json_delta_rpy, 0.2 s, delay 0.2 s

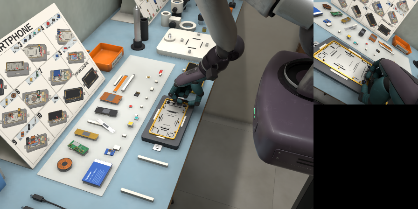R 349 -170 17, -6 12 -99, 100 1 -6, 7, tips 18 31 106, 18 63 108, 6 44 72, -10 41 62, -22 40 58. Camera 189 556 674, 25 -71 -66, -94 -34 1

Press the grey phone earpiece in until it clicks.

{"arm": {"position": {"x": -0.1, "y": 0.3, "z": 2.5}, "grip": 0.07, "middle": {"middle_x": 0.0, "middle_y": -0.1, "middle_z": 1.0}, "ring": {"ring_x": 0.0, "ring_y": -0.1, "ring_z": 1.3}}}
